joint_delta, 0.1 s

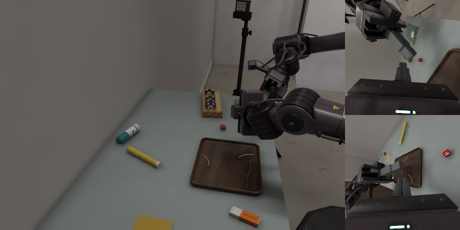R joints 72 21 -73 102 -41 -25 -27, 525 175 107, 44 74 -51, 11 -61 -78, 1. L joints 57 67 -56 94 -40 41 144, 567 178 119, 26 -92 -29, -5 29 -96, 0. Torso joints 573. Camera 591 947 462, 19 -87 -44, -98 -22 0

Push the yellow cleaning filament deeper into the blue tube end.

R494499500504510484507504 L481506510509522496514501
